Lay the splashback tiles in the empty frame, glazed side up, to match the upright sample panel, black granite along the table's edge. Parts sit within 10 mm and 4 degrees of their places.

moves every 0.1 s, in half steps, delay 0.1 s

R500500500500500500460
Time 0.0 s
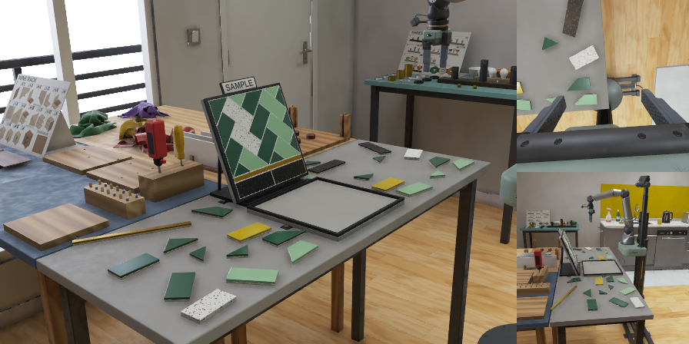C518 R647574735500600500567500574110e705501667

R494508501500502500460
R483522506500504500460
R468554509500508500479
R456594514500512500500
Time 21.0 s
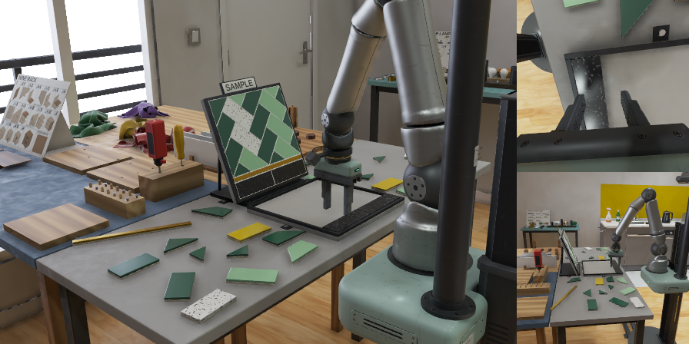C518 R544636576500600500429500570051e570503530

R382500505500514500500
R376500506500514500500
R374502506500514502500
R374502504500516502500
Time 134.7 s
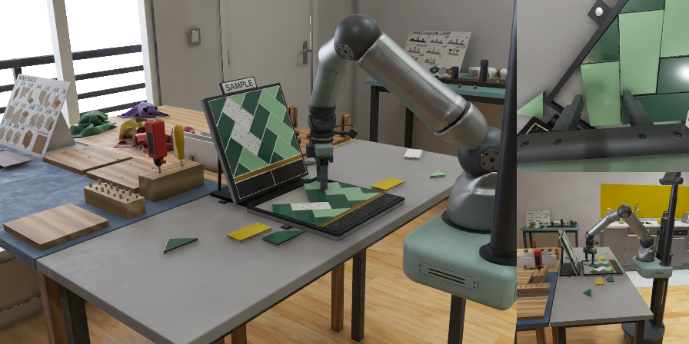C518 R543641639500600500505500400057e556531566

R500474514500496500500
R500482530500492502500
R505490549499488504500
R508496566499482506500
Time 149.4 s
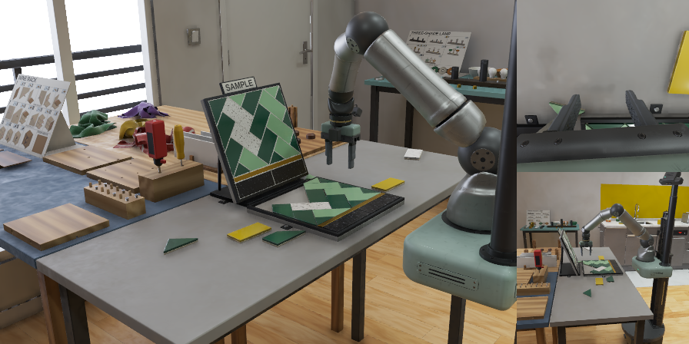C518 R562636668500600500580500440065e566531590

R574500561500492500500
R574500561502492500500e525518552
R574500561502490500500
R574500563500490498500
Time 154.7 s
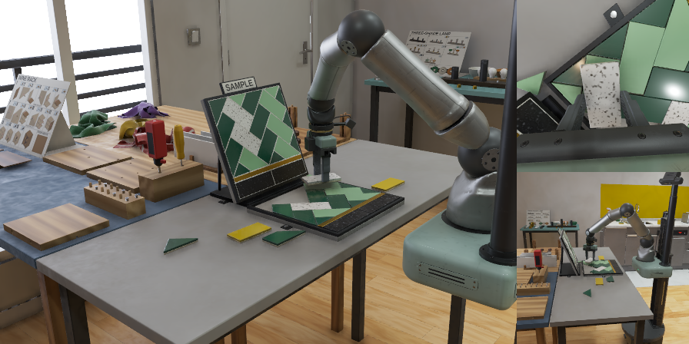C518 R540636635500600500527500404050e557528562

R414502414500524500500e483518427
R425504422500522500500e483520435
R440508441500518502500e489518454
R458512457500512502500
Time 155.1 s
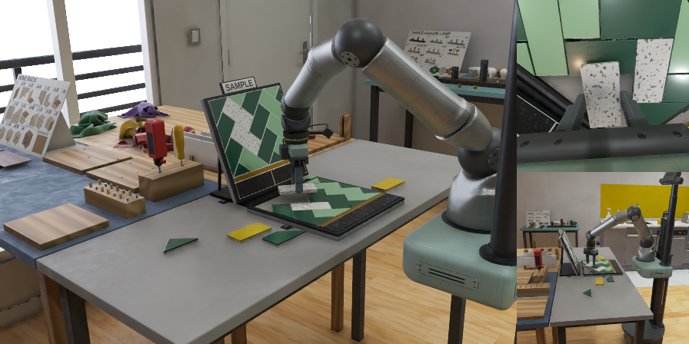C518 R523636617501600500510500400050e554532546

R477510476500506500500
R491504491
hold
hold
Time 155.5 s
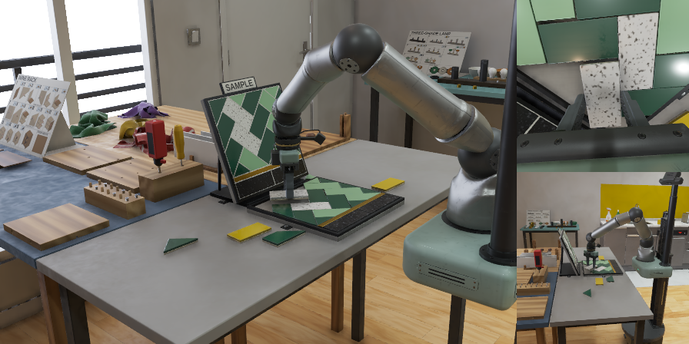C518 R518638612500600500506500400050e552534542

hold
R500506500498502500500
R500514500
R500518502
R502514500
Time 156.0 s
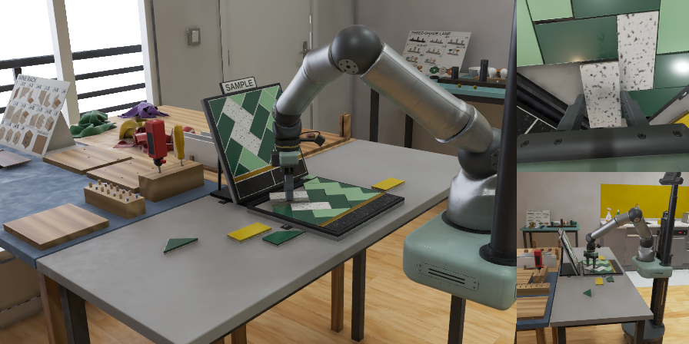C518 R518640612501600499505499400050e552535542

R502508498
R505504497
hold
hold
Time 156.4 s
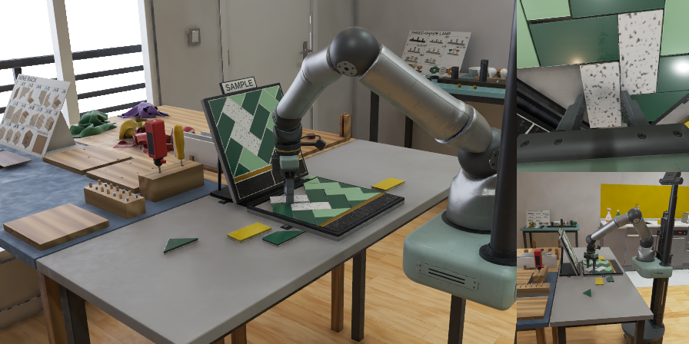C518 R519642612501600499505499400050e551536543

hold
R500498500502500500514
hold
R500500500
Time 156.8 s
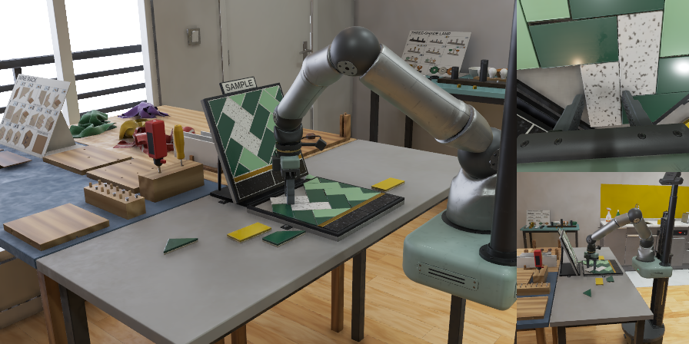C518 R519642612500600500505500400064e551536542

hold
R500492500
R500476500
R493470495500498500500
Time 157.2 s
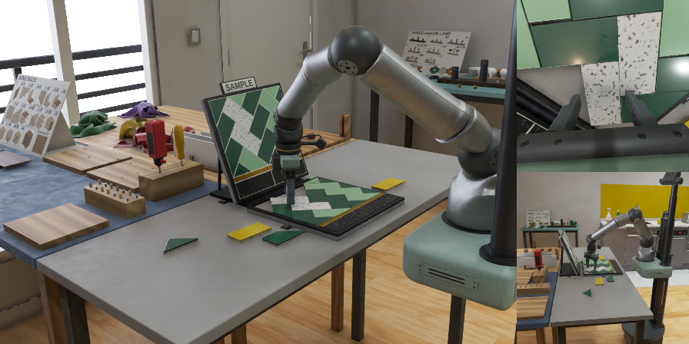C518 R519641612500600500505500400064e551535542

R480476483498494500500
R462486468498488500500
R444494455500482500500
R428500443500480500500e491518468
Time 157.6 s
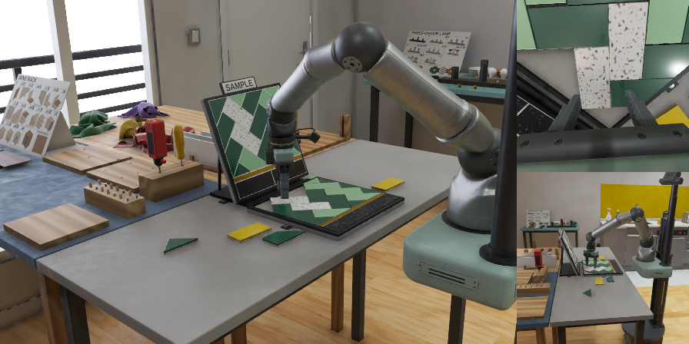C518 R513636607500600500511500401064e553533540

R417502433500476500500e487526468
R411500430500474500500e486526472
R411500430500474500500e485528478
R411500430500474502500e485530482
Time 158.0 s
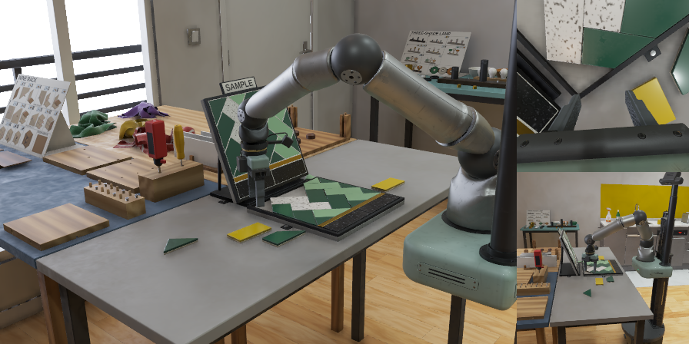C518 R494636593501600500529500404064e551538533

R413500431500474502500
R414500429500474500500
R411500430500474500500
R411502430500474502500
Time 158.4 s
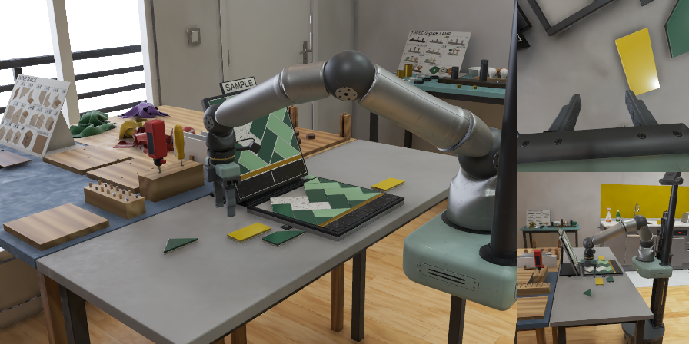C518 R475636577501600500548500412064e546546530

R413504431500474502500
R417510433498476502500
R424518440498478500500
R442522455500484500500
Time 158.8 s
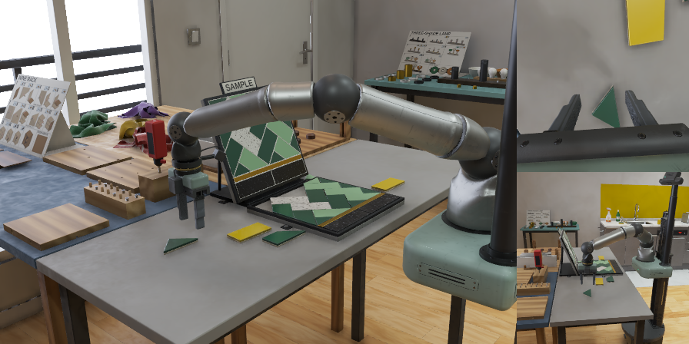C518 R456637562501600500564500423064e540557532

R460520470500488502500
R476518482
R489524494
R498524500
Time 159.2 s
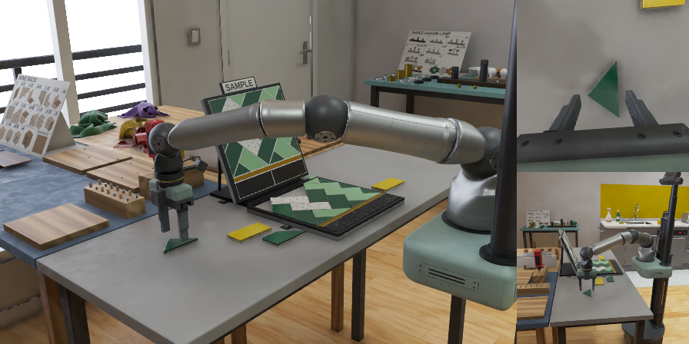C518 R448642556500600500569500428064e535568536

R500518502
R500512500e499510492
hold
hold
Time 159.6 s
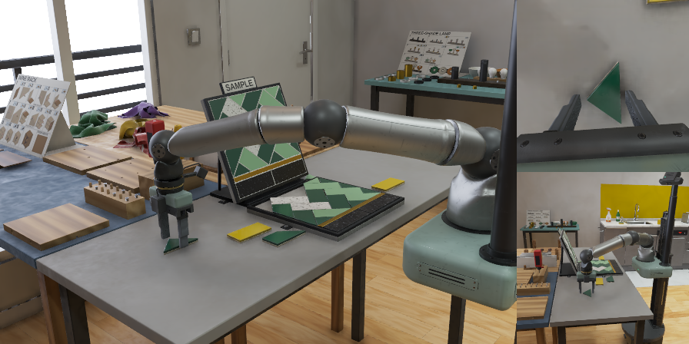C518 R448646556500600500569500428064e535571535

hold
hold
R500500500500498500460
R500500500500498500460
R500500500500500500460
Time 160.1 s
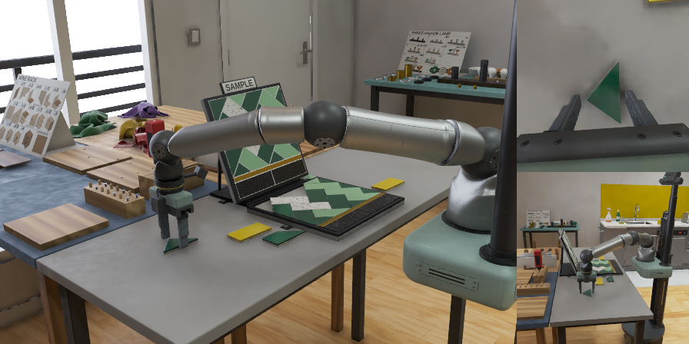C518 R448646556500600500570500428059e535571535

R500500500500500500490
R500490500500500500490
R500474500500500500490
R507462507500496500500
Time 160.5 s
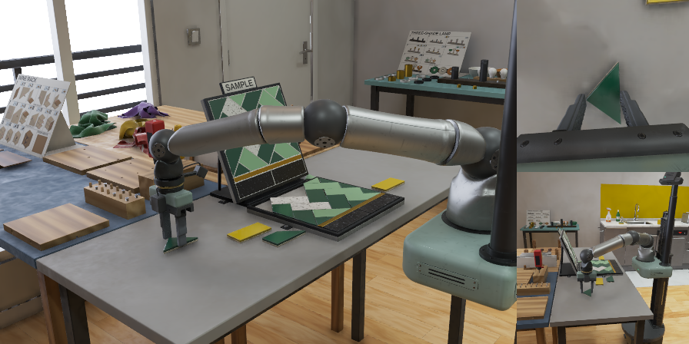C518 R448644556500600500570500428049e535571535

R519460519500490500500
R537466536500482500500
R559478555500474500500
R575488570500466500500
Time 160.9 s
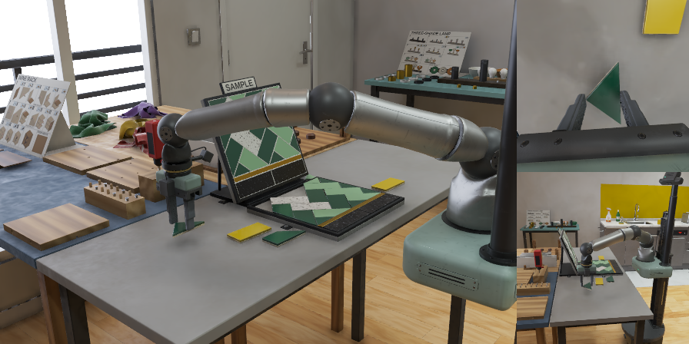C518 R454636562500600500577500436049e538562534

R583494579500462498500
R587498584502460498500e528440514
R588500586500458498500e529444522
R591500584500456498500e528446532
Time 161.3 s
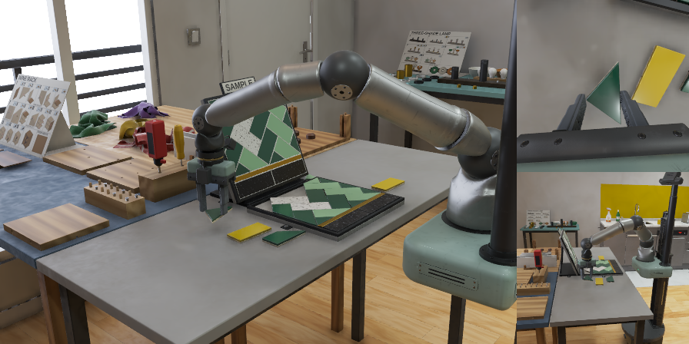C518 R473636579500600500592500461049e545547535

R590500588500456500500e528450541
R583500581500460500500
R574504572500466498500
R559508555500472498500
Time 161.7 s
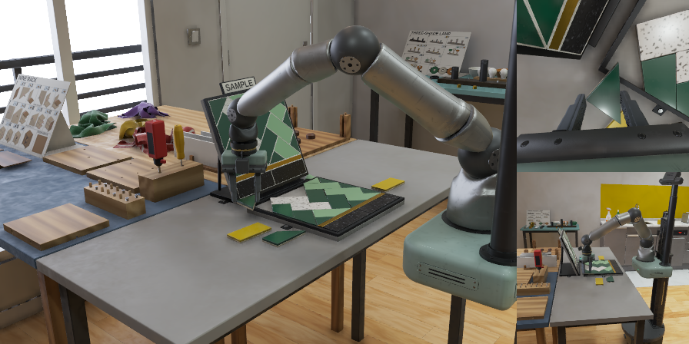C518 R492636598500600500600500492049e551535544

R541510538500480500500
R523510522500490500500
R509504509500496500500
hold
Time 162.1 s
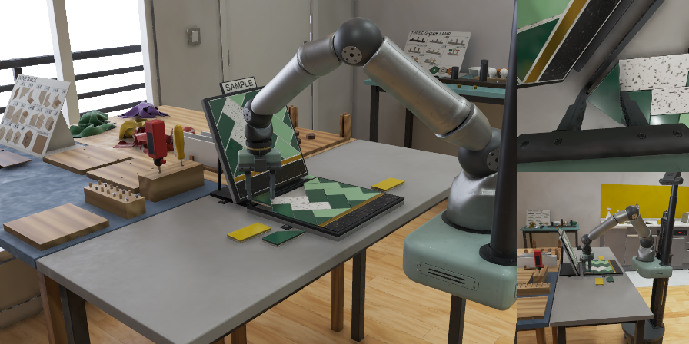C518 R500638605500600500600500505049e554532550

hold
hold
R498508500
R498516500
R500518502
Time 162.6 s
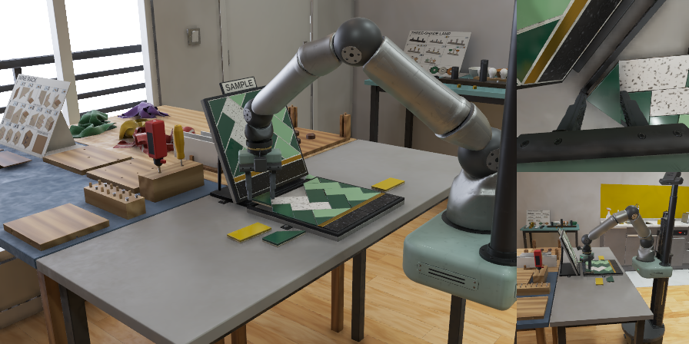C518 R499639605500600500600500505049e553532551

R502516500502500500500
R500510498
hold
R500500500
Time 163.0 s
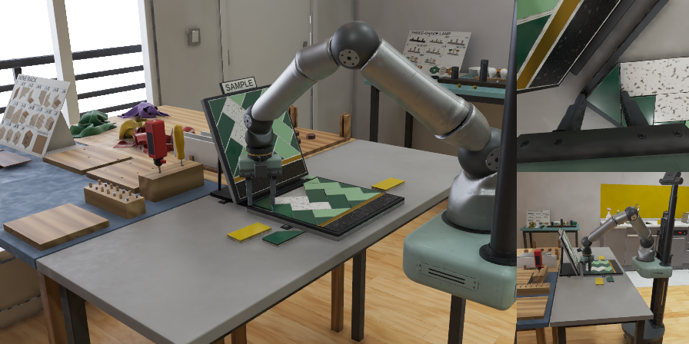C518 R499642605500600500600500505049e552533551

hold
hold
R500500500500500500516
hold
hold
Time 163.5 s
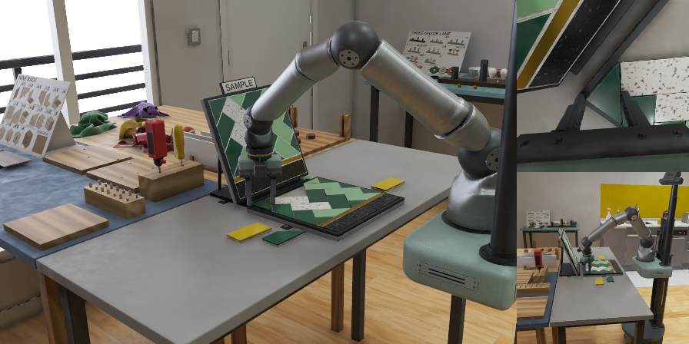C518 R499642605500600500600500505064e552533551

hold
R500492500
R500478500
R504470488500506500500
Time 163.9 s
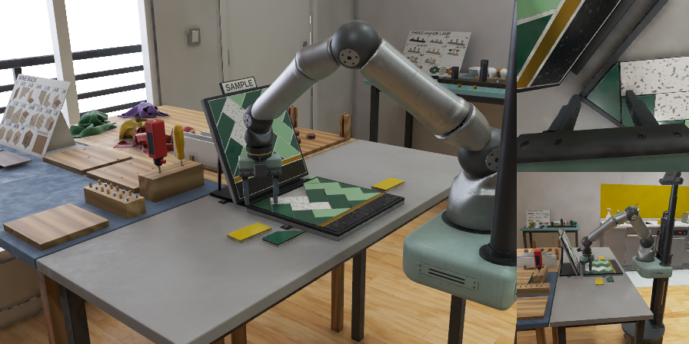C518 R499641605500600500600500505065e552533551

R508476471500514500500
R514486445500528500500
R522494420500542500500
R527498399500554500500e530484422
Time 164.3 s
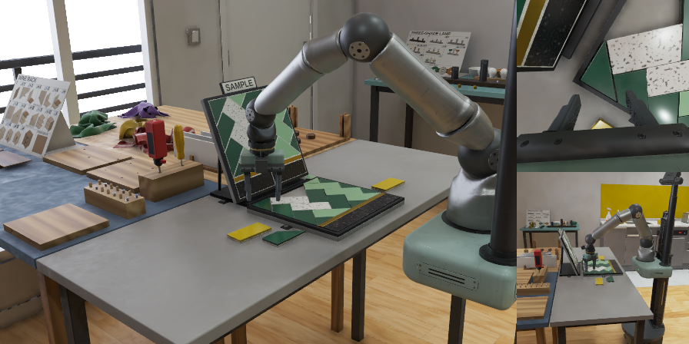C518 R502636596500600500599500489065e556529545

R531504383500562500500e536488410
R529510383500562500500e537492414
R528518395498556498500e531498426
R522520418498544498500e523504443
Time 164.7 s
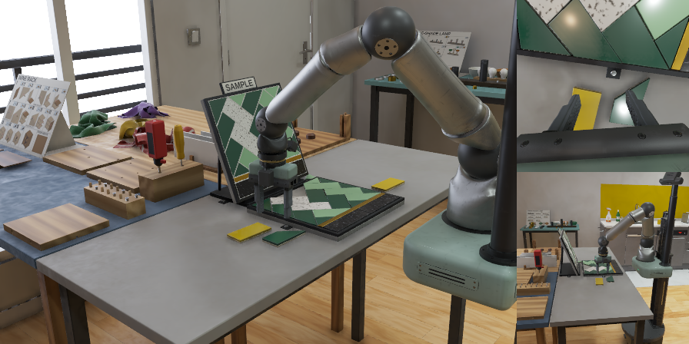C518 R508638571500600500584500446065e564526527

R516518444500530500500
R509518467500518500500
R504524486
R500526498
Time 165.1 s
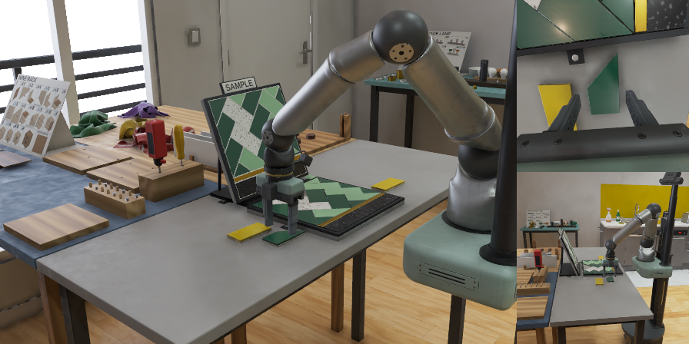C518 R511642560500600500572500430065e568527517

R500520500
R500512500
hold
hold
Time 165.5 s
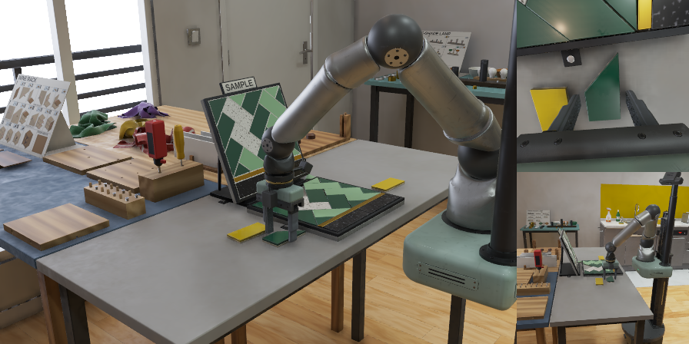C518 R511646560500600500572500430065e566529517

hold
R500500500500500500460
R500500500500500500460
R500500500500500500460
R500500500500500500490
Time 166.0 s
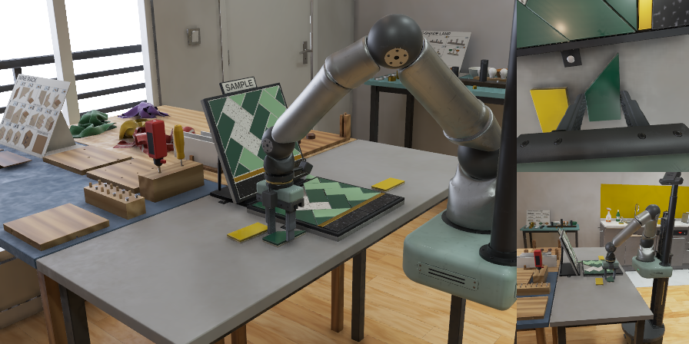C518 R511646560500600500572500430050e566529517

R500484500500500500490
R500458500500500500490
R502448510500496500500
R504458527500492500500
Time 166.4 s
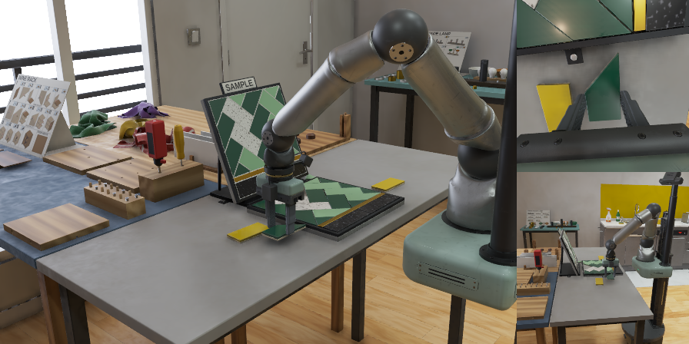C518 R512640561500600500572500431050e568527518

R509476552500484500500
R513490577500474500500
R518500598500466500500
R520500610500462500500e476498567
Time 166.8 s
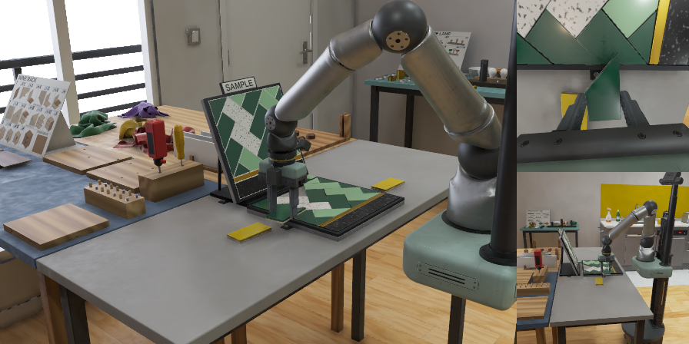C518 R514636574500600500582500443050e569523525

R521500616500460500500
R521500618500460500500
R521498620500460500500
R523498619500460500500
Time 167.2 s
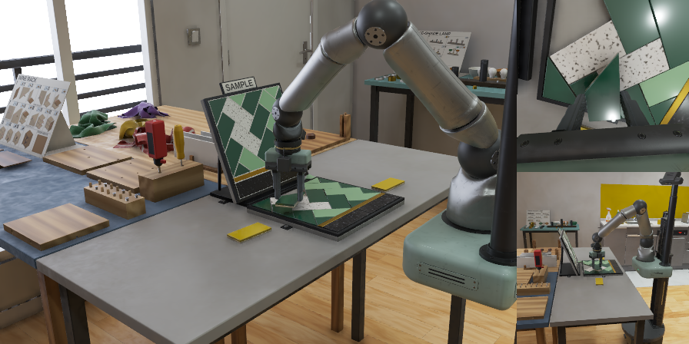C518 R519636600500600500596500470050e564522541

R522502612500462500500
R518506600502466500500
R513508577502472500500e488516551
R510510554500480500500e489516537
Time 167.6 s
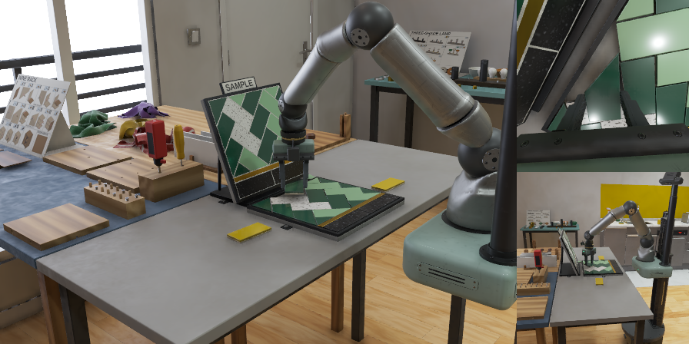C518 R523636623500600500600500498050e561524559

R506508531500488500500
R502504512
hold
hold
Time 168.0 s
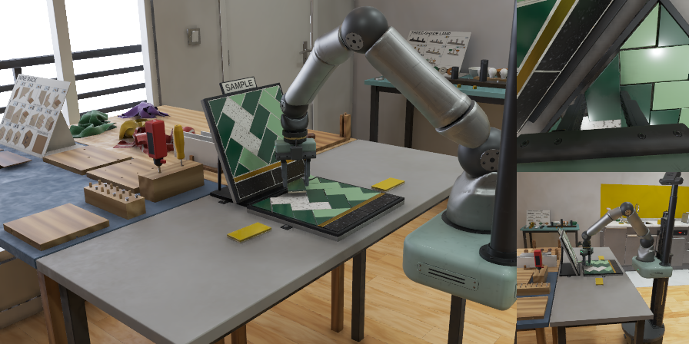C518 R524638629500600500600500505050e559527565

R500506498
R500514498
R498518500
R500516500
R502510498
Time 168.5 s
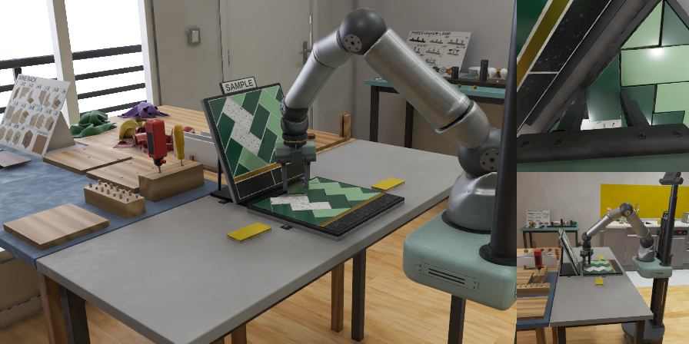C518 R524641629501600500600500505050e558528565

R504502499
hold
R502500500
hold
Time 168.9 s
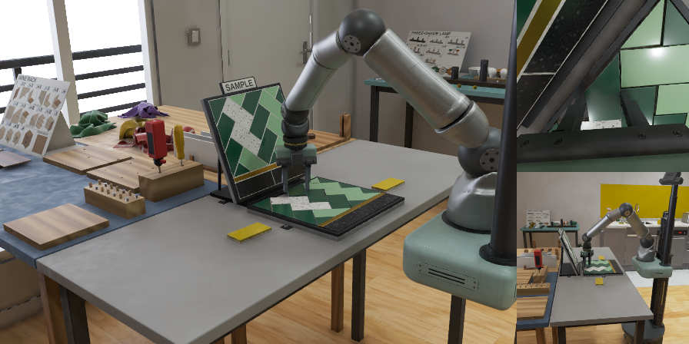C518 R524642629500600500600500505050e558528565

hold
R500498500500500502510
R500498500500500502507
R500498500
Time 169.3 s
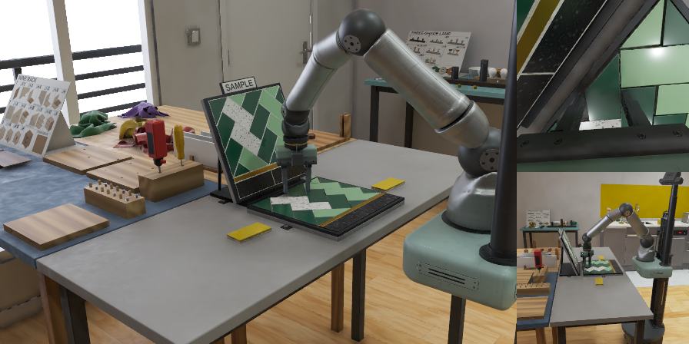C518 R524642629500600500600500505060e558528566

R500486500
R502470502
R506468513500494500500
R512476528500484498500
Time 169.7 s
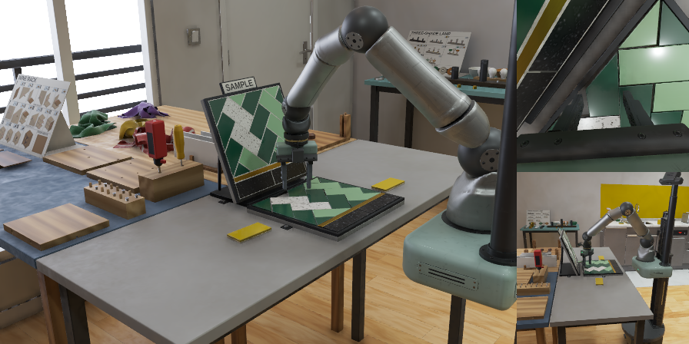C518 R525639629499600500600501505057e560526565

R521486550500474498500
R531494565500464500500
R537500580500458500500
R540500587500454500500
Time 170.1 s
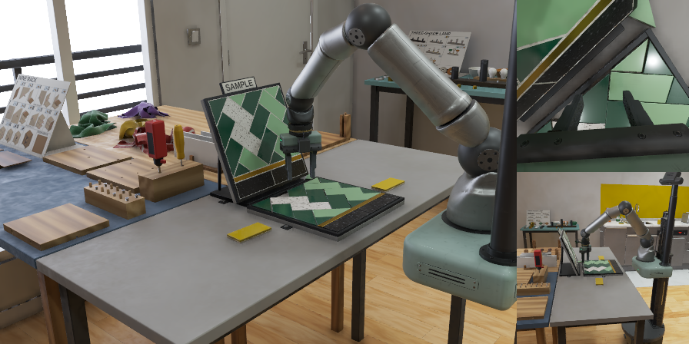C518 R529635639500600500597500524057e563525572

R541502589500452500500e513514565
R542504587500452502500e513518565
R537514578500456500500
R532520569502464500500
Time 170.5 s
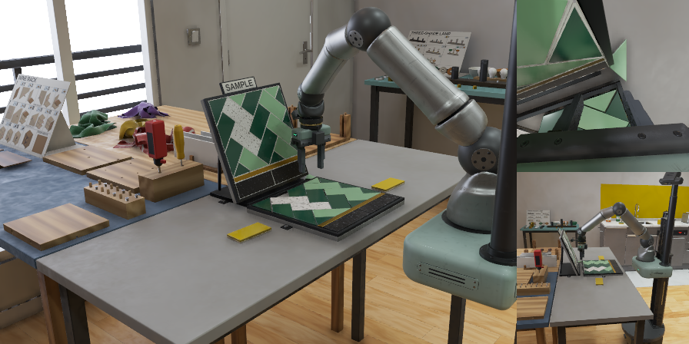C518 R538635658500600500582500557057e566529587

R521520550502474500500
R513514532500482500500
R508508515
R503502505
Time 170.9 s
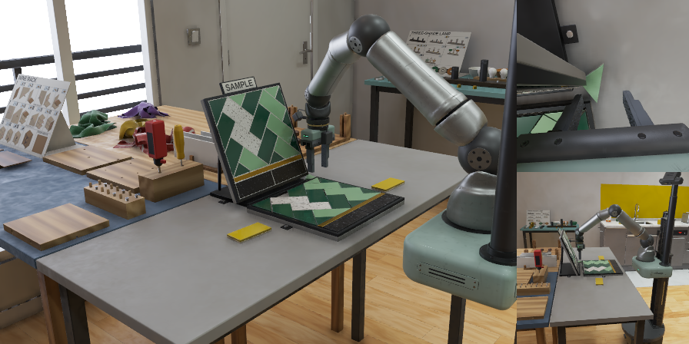C518 R543639670500600500568500573057e568533597

hold
hold
R500510502500500500467
R498518502
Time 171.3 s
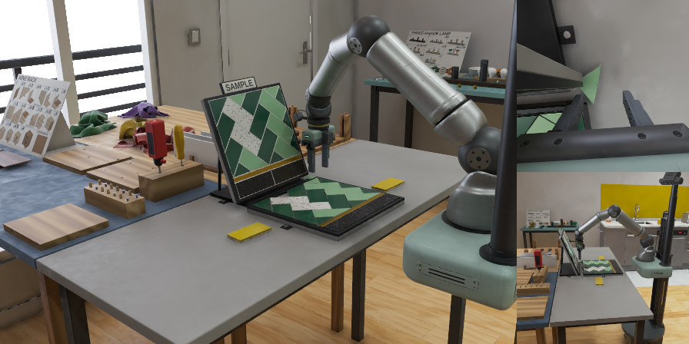C518 R544640670500600500567500574057e568533597

R498522502
R500520500
R502516500
R502514500
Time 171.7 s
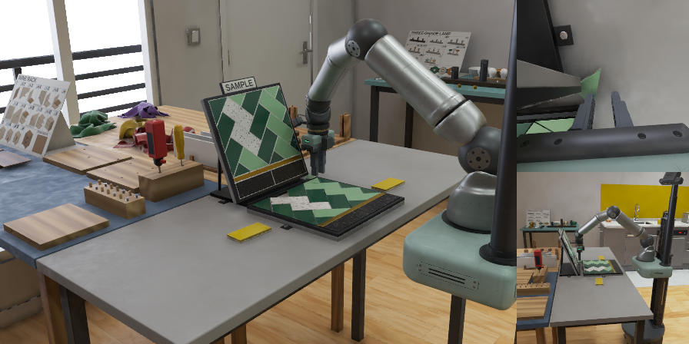C518 R543643671500600500567500574024e567535599

R506508503
R513504506
R525504510
R532504513
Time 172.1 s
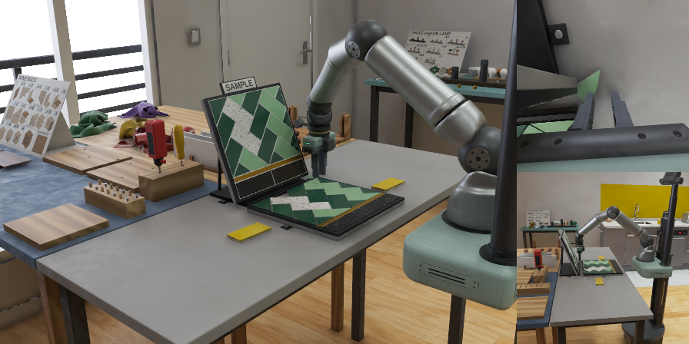C518 R545645671500600500567500574024e567536600

R538504516
R542504516
R540504516
R534504515
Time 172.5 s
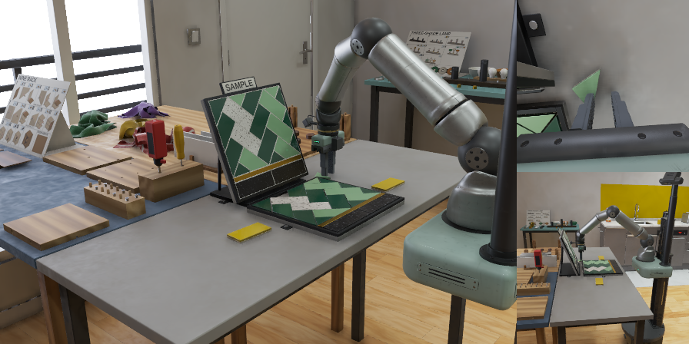C518 R552645674500600500567501574024e571535603

R525504510
R517504507
R512502504
R506498501
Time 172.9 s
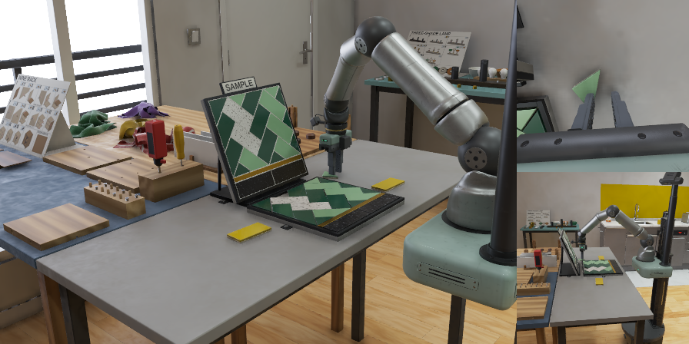C518 R558645677499600500567501574024e573534605

R502492498
R500484500
R500488500
hold
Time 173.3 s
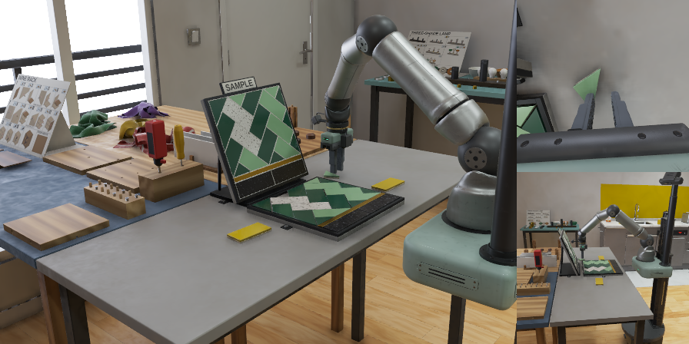C518 R559643677500600500567500574024e574533604

hold
R498488500500498500525
R496478499502502500500
R486484496502514500500
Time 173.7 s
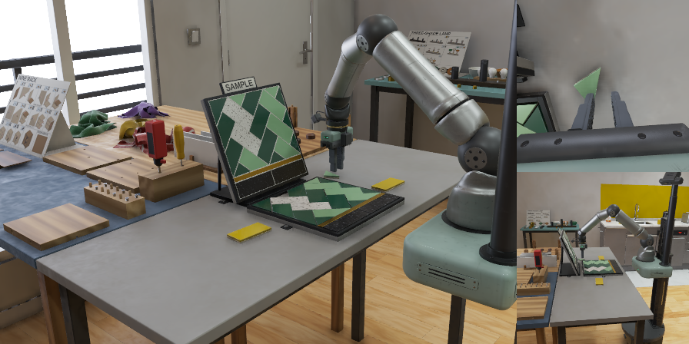C518 R558642677500600500567500574029e574533604

R475496492500528500500e476508484
R469504489500536500500
R469510489500534500500
R483518493500520500500
